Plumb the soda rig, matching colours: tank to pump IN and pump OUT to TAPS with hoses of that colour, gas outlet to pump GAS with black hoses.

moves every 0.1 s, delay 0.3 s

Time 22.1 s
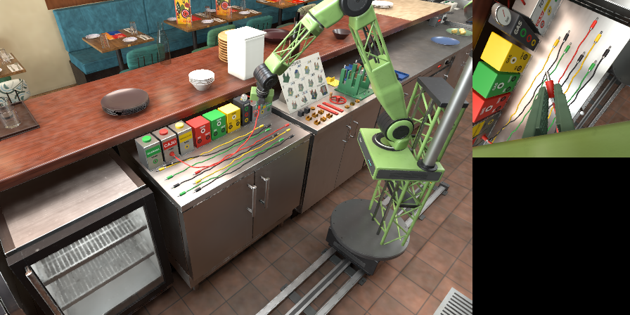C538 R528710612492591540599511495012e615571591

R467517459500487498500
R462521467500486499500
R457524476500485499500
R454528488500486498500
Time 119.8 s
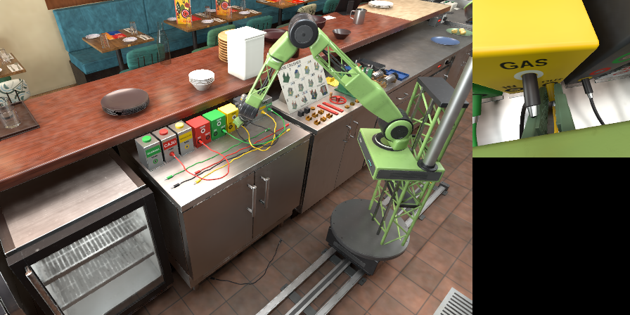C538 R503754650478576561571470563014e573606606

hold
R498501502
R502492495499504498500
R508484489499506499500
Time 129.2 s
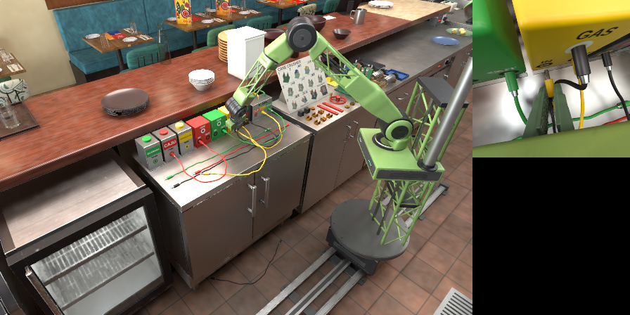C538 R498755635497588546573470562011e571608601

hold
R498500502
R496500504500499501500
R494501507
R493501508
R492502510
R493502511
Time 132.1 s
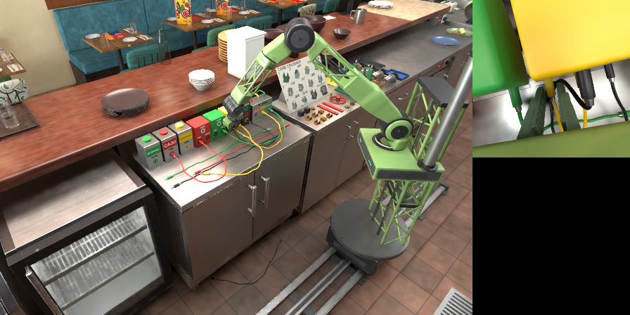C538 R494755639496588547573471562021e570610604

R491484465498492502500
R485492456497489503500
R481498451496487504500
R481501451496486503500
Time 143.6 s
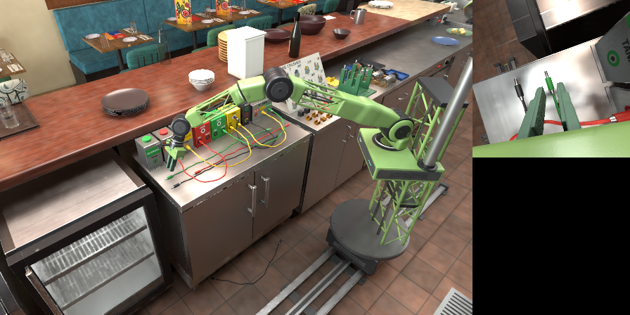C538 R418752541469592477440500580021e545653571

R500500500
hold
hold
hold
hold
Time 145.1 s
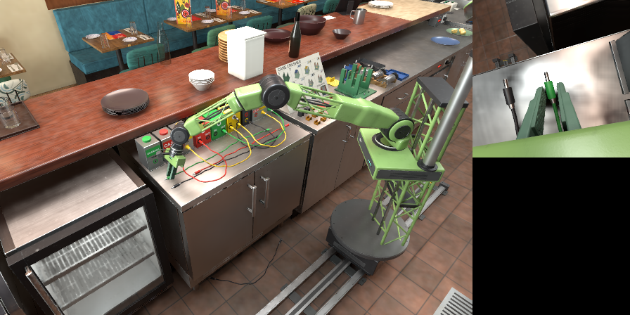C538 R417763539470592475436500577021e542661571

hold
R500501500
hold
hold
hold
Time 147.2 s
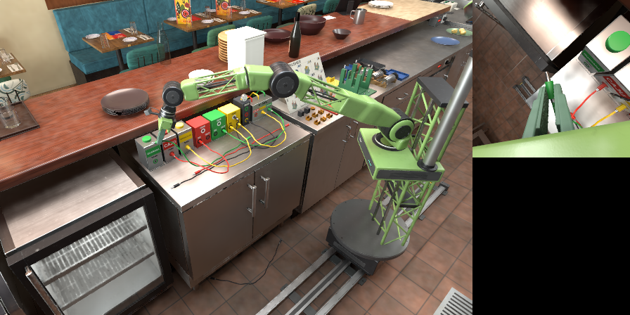C538 R412706536464592483480510597011e549645567

R495496503496519500500
R496514505496519501500
R496528508497519501500
R497542509497518501500
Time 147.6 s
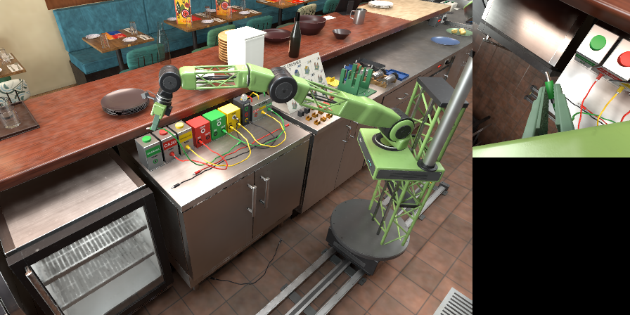C538 R410690535460591489507515599011e547650564

R497553510497517501500
R499555511497517501500
R499555511497516501500
R499556511498516501500
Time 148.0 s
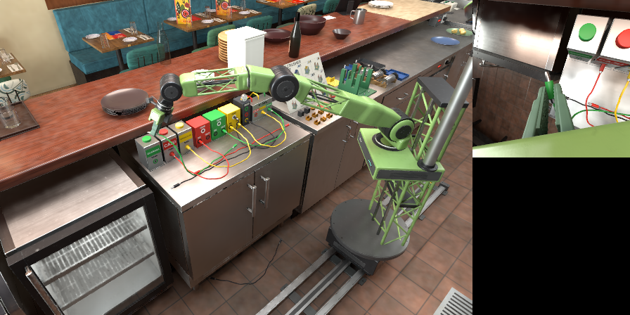C538 R408701538457590496533520592011e549647563

R499555511498516502500
R499555510498516502500
R498555511498515502500
R495548514498513502500
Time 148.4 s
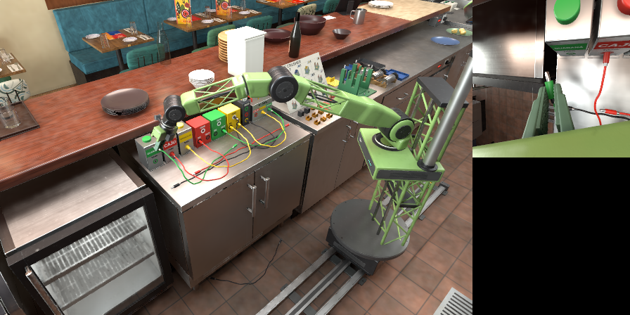C538 R408724543455589503554525580011e548649563

R492539516499510501500
R489526517500506501500
R488517515
R493506510
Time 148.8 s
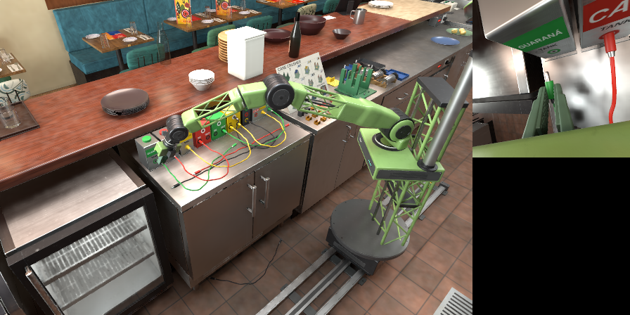C538 R406747547454588510570529566011e544658563

hold
hold
R500499499
hold
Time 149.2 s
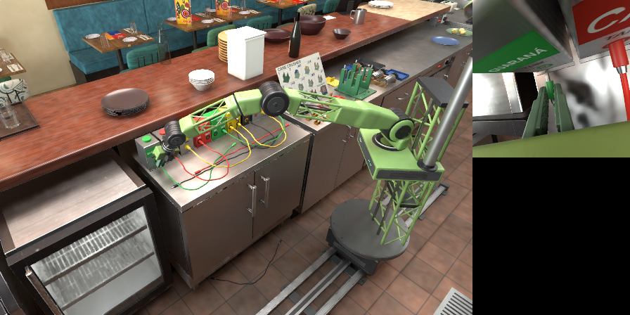C538 R402755554454588512573529562011e541667565

hold
hold
R498500502
R496499504
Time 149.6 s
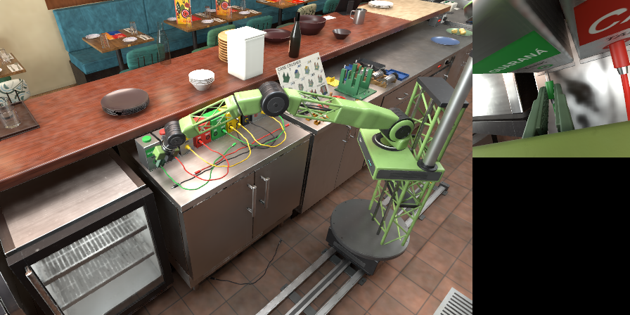C538 R402755553454588512573529562011e541667565

R495500507
R494499508
R493500510
R492501512
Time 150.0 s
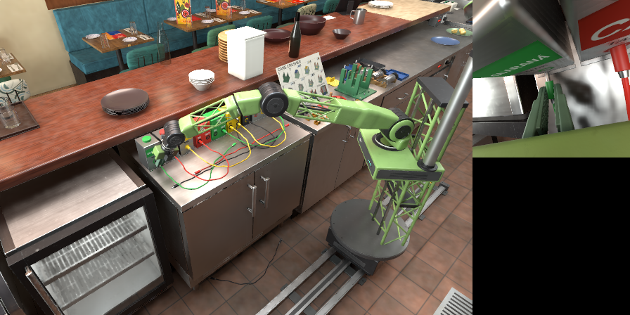C538 R401755554454588512573529562011e540668566

R491501514501501501500
R491501515501501502500
R490501516
R491501517501501502500
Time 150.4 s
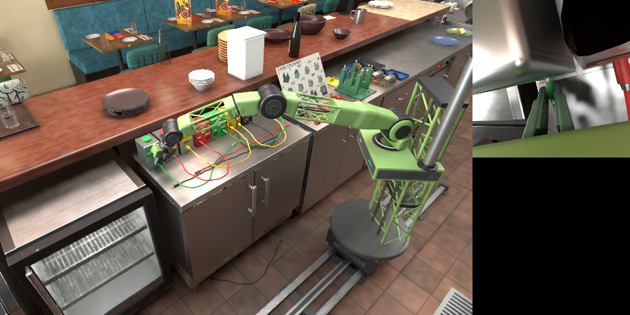C538 R399755557454588512573529562011e539671568

R491500516502502503500
hold
R495500508502501501500
R499499501501500500500
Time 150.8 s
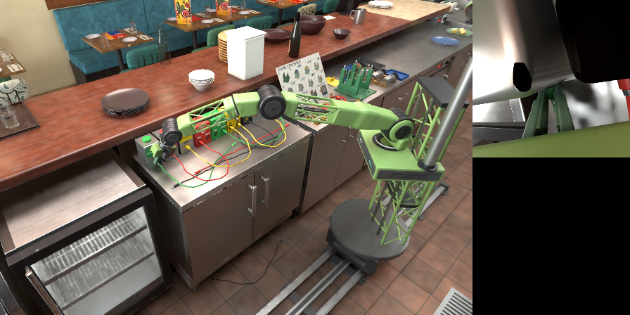C538 R398755558454588511573530562012e538673568

R501499499
R501499499500500500500
R501499501
R501499502501501499500
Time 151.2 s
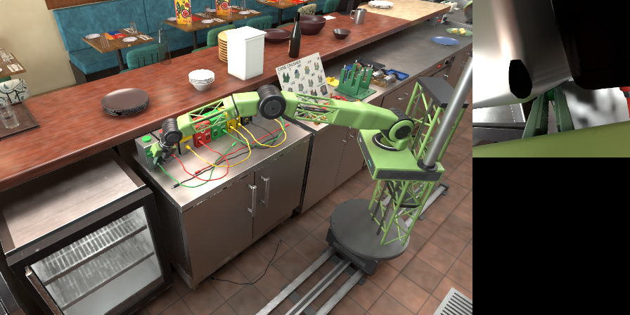C538 R398755558454588511572530562011e538672569

hold
hold
R502499501500500500510
R502499500500500500509
hold
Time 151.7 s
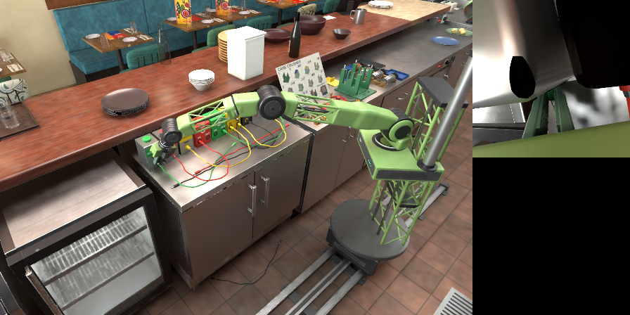C538 R398755558454588512573530562011e538673568

hold
hold
hold
R501498500
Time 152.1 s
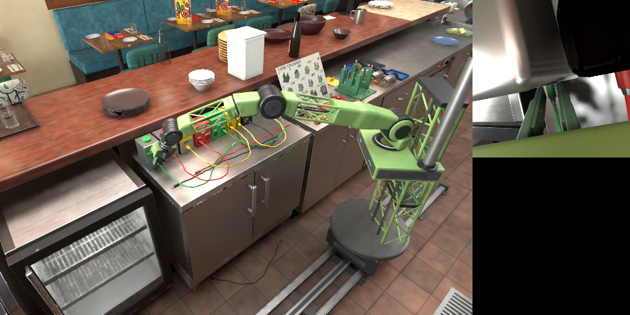C538 R398755558454588512573530562021e538672568

R507489500500501500500
R515480501500502500500
R529481508501507499500
R540490517502513497500
R546497523502517496500
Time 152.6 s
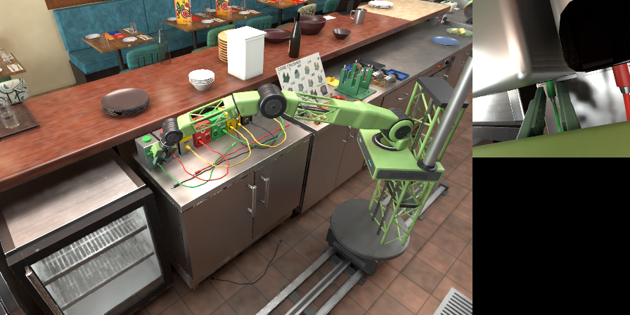C538 R399753558454588512573530562021e539669568

R547500526502519495500
R547503527502519495500
R548503527502519495500
R548503527502519495500
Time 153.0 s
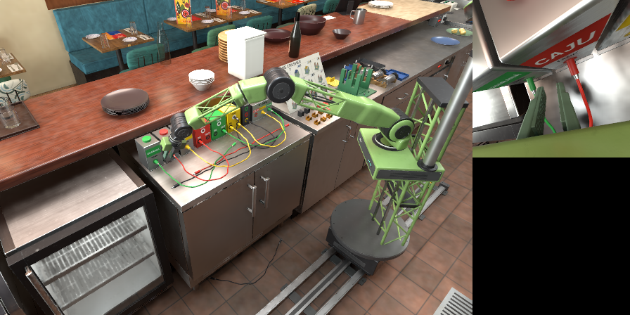C538 R414748564459589521583527550021e547650568

R548503527501519495500
R548503527501519495500
R549503527501519494500
R548503525500519494500
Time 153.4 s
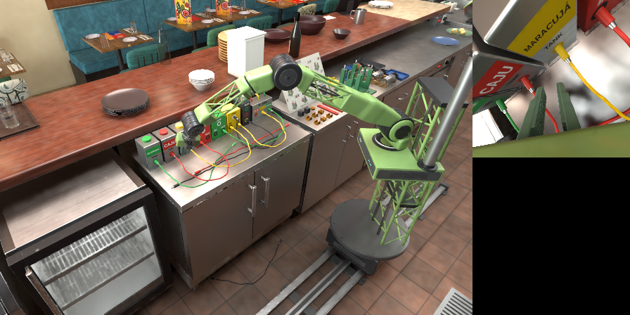C538 R435749575472590532594520526021e553637570

R548503525500519495500
R548502526500519495500
R548503526499519494500
R548504526499519494500
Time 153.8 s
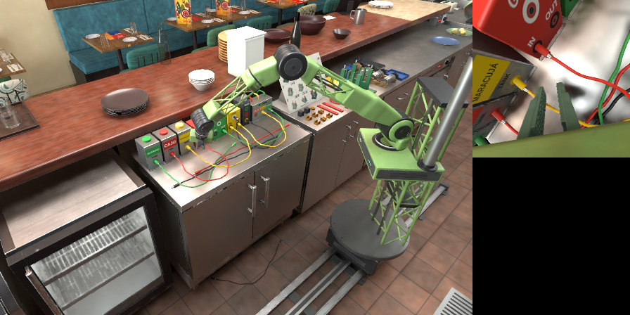C538 R455750586488591538599514500021e558628575

R548503525499519495500
R547503524499519495500
R543502523498518496500
R535502518498514496500
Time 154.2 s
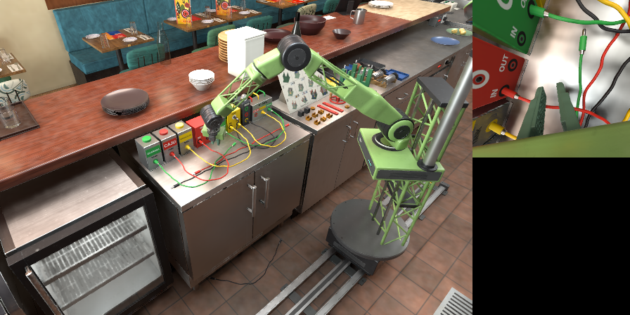C538 R475751597504592539596507473021e562620581

R525502513499510497500
R513501506
R504500502500502499500
R500500500
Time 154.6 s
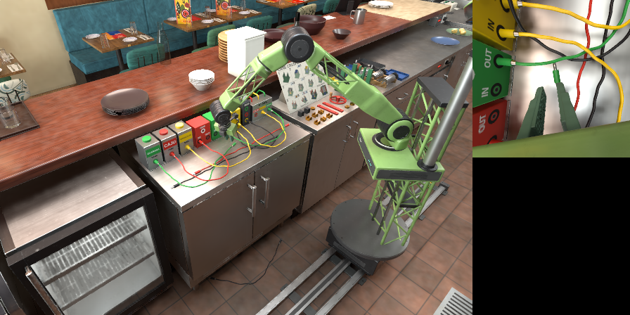C538 R493752607518592534587501450021e566614589

hold
hold
hold
R500500500
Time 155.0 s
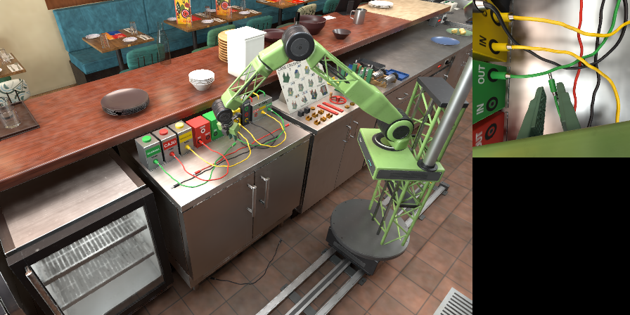C538 R496752608521592533584500446021e566614590

hold
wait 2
R500511500
R500521501
R500525501500501500500
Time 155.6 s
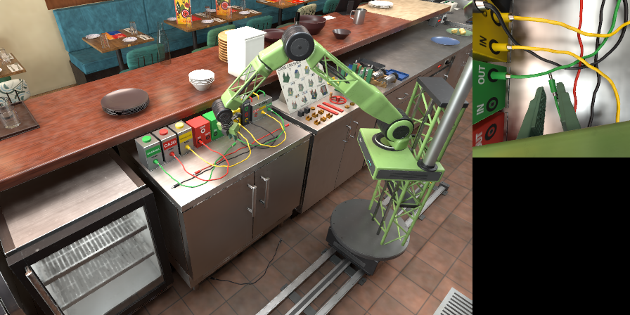C538 R496752608521592533584500446021e566614590

R501521500
R501515500
R500509500
R500503500
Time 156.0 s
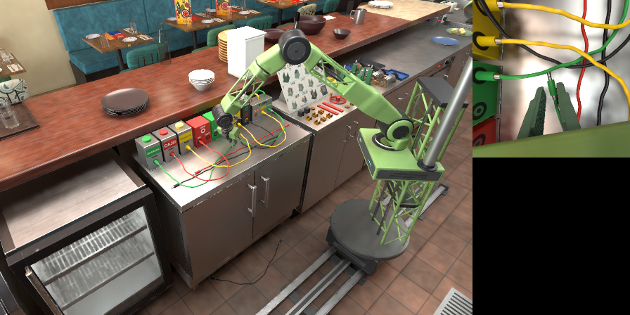C538 R496760609521592533584500445021e563618590

hold
hold
R500501500500500500479
hold
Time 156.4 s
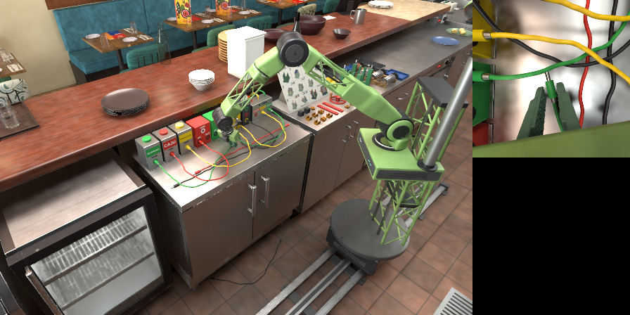C538 R496764609521592533584500445021e561620590

R500501500
hold
hold
hold
hold
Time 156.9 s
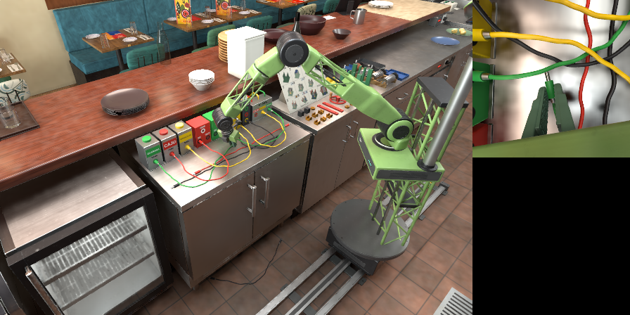C538 R496764609521592533584500445012e561621590

R500487500
R500473500
R500464501499497500500
R499467501499494499500
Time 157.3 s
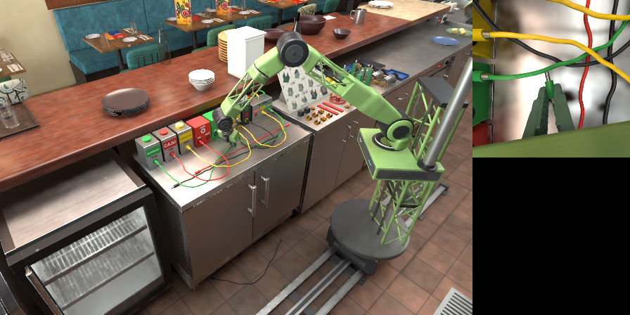C538 R496764609521592533584500445011e561621590

R497480500499489499500
R495494497500484498500
R495502495500482498500
R494502493499481498500
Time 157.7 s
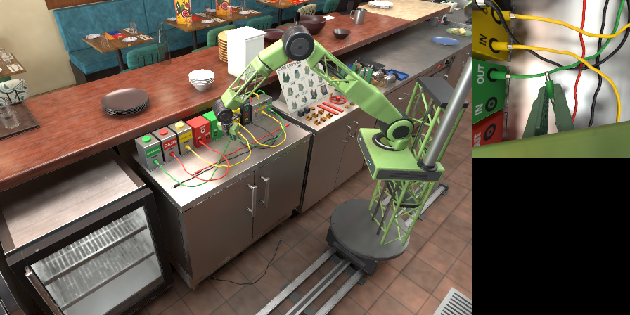C538 R496751609520592533586499449011e567613590

R494499493499481498500
R493500494499481498500
R493500496500481498500
R492500499500481499500
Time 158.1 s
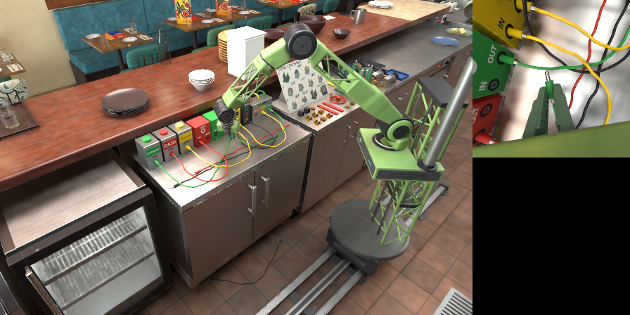C538 R494750607514592536596496472011e568611588

R492501501500482498500
R492501502500482498500
R491502504500481498500
R491502505500481498500
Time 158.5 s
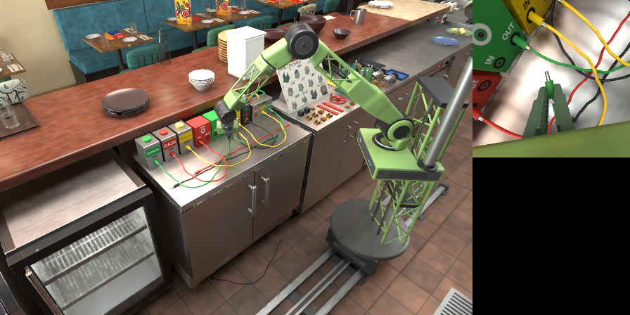C538 R491750605506592539600493500011e569610586

R491502506501481498500
R490502506501482499500
R490502506501482499500
R489503508501482498500
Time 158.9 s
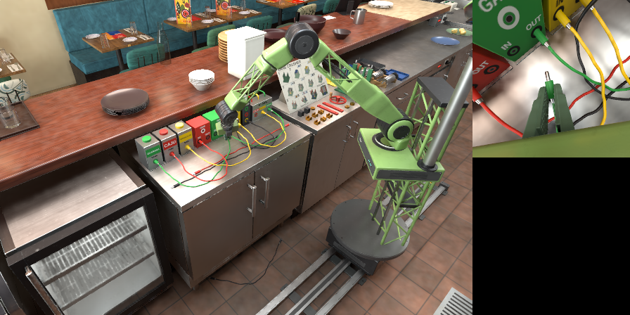C538 R487751607498592540596490528011e569610586

R487505511501483498500
R485507514501485499500
R485509516500490500500
R487508514500495500500
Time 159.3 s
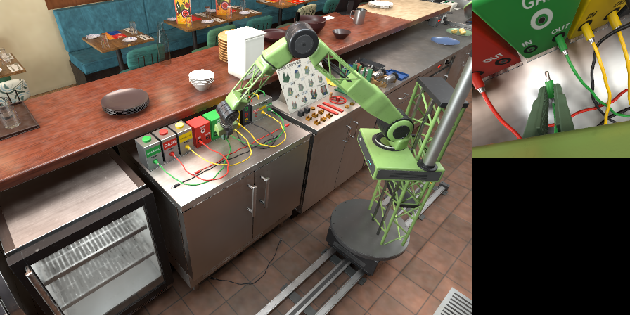C538 R483752610490591540584487552011e569610588

R492506509
hold
hold
hold
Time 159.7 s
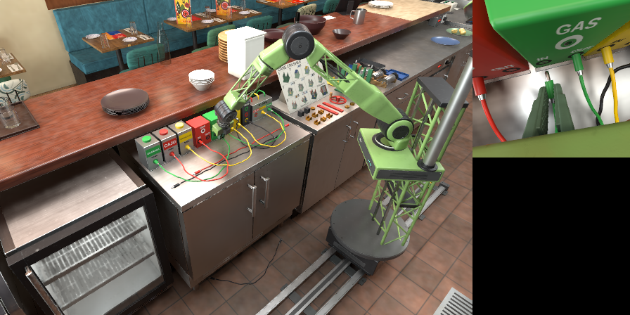C538 R477755616485591538575486564011e566614593

hold
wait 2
R498499502
R496499504
R494500507
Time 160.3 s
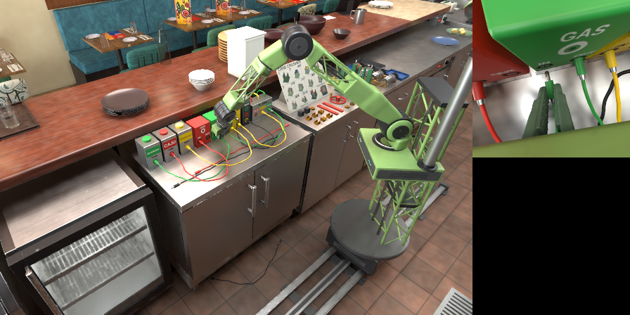C538 R476756617485591538575486564011e566614593

R493500508
R493500509
R493500509501500500500
R492501511502500501500
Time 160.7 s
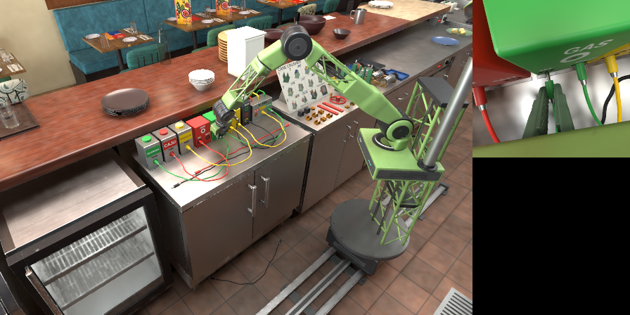C538 R474755619485591538575485564011e565615594

R493501511502500502500
R492501513
R492501513502500502500
R493501512
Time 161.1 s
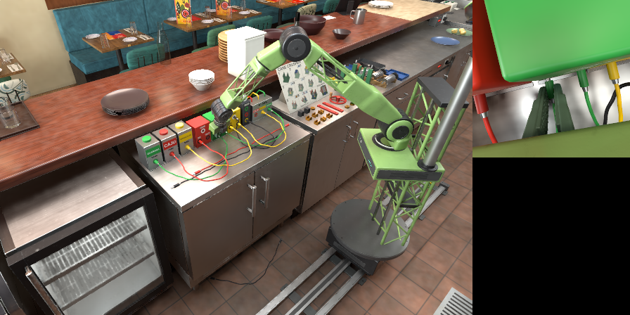C538 R473755621486591539575485564011e564617595

hold
R496501506501500501500
R499501502
R500501500500500500500
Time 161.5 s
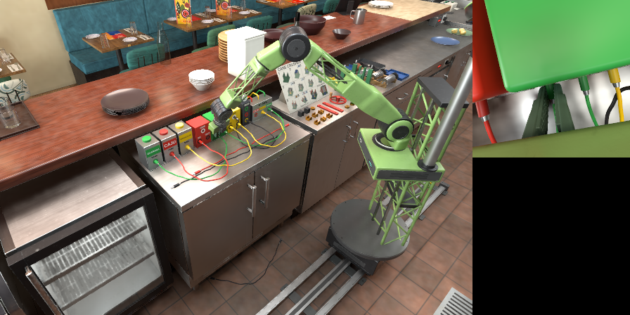C538 R472755622485591539575485564012e564617596

R501500499
hold
hold
R502500501501501500510
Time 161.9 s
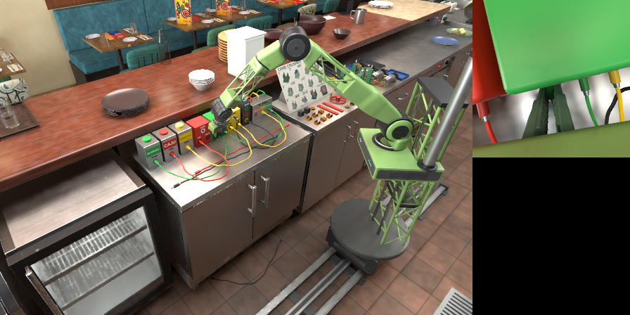C538 R472755622485591538575486564011e564617596

R502500500501501500509
hold
hold
hold
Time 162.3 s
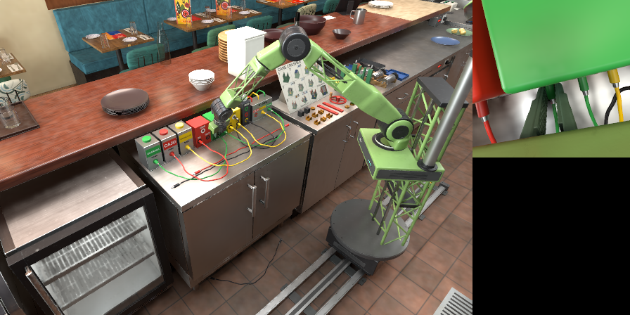C538 R472755622485591539575485564021e564616596

hold
R502494497
R505482493
R515472492499504500500
R530470495499510500500
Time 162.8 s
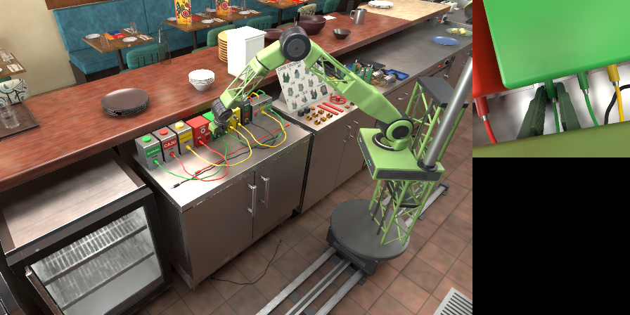C538 R472755621485591539576485564021e564616596

R542475501499515501500
R547480505499518501500
R548486510499519501500
R547492512499519501500
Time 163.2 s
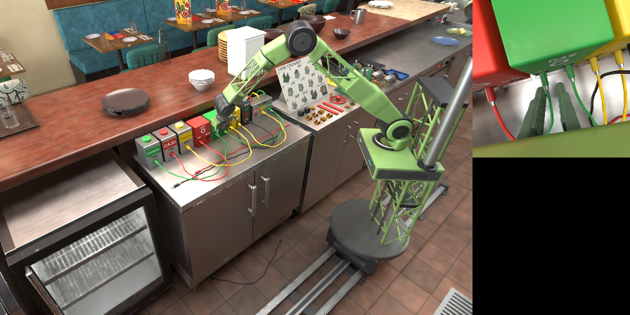C538 R479746619487591539580486559021e571608594

R546496514499519501500
R545500515500520501500
R544502517500520501500
R543502517500520501500
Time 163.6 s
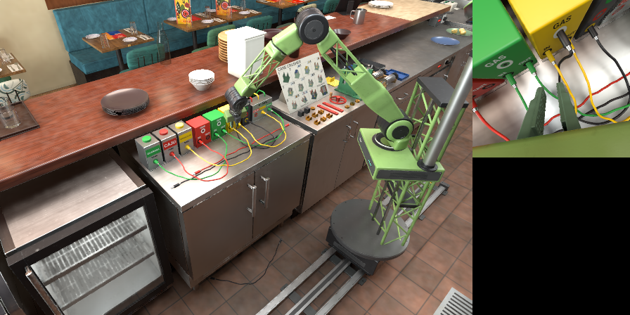C538 R499739622495592540593489536021e581597596

R544501517500519501500
R543502516500519501500
R543502516500519501500
R543502516500519501500
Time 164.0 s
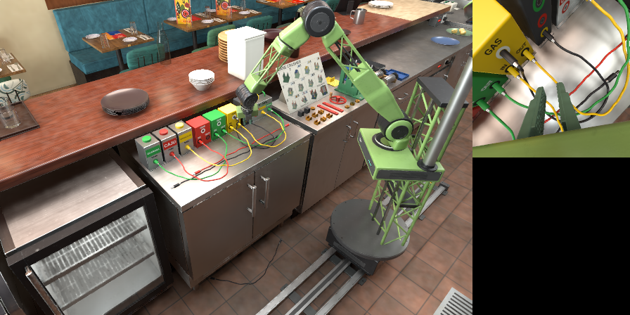C538 R518739629505592540599491508021e587591600

R543502516500519501500
R543501516500520501500
R542503516501520501500
R541504517501519501500
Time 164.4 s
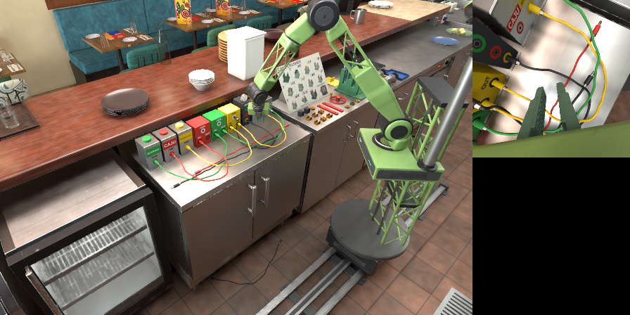C538 R536740636514592537598494480021e593587606

R540507518501519501500
R539510520501519501500
R537514522501519501500
R535518523501518501500
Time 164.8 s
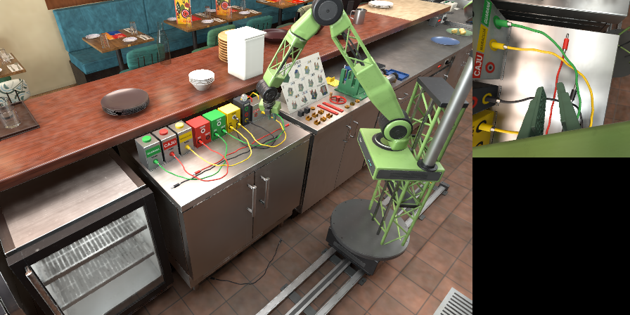C538 R554742643521592533588496453021e598583612

R529518521501516501500
R521516517501512501500
R513511511501508500500
hold
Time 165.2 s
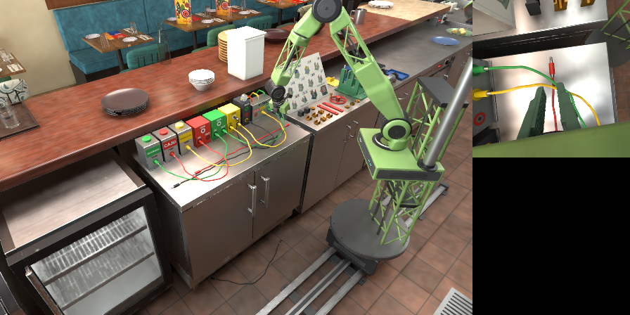C538 R570747652528592527572499431021e599584622

R501501501
hold
hold
hold
